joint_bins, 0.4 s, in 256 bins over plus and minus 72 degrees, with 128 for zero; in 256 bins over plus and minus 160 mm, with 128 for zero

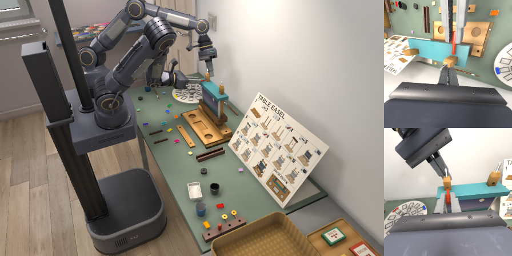R joints 8 38 24 140 22 -75 143, 487 -141 241, 95 0 -30, 0 -100 0, 12. L joints -32 59 -7 56 11 63 24, 563 -141 256, 0 -42 -91, 0 91 -42, 2. Torso joints 572. Base. Camera -22 -1257 911, 31 73 -62, 91 -41 -4

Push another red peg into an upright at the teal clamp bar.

128 128 128 125 127 130 127 1 128 128 128 128 128 128 128 14 128 128 128 128
